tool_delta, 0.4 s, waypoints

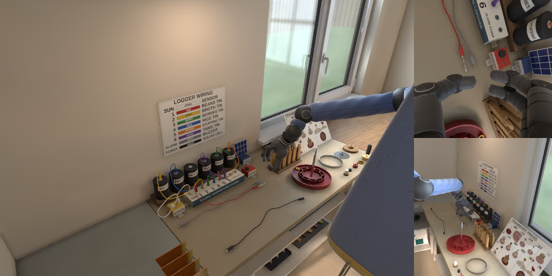R 315 803 1218, -36 89 28, -21 -37 91, 22, tips 0 -23 159, 15 21 160, -15 22 160. Base. Camera 937, -1 46 89, 100 3 0

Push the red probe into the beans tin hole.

R524470546536474467501i500500500m500501500 B500500500
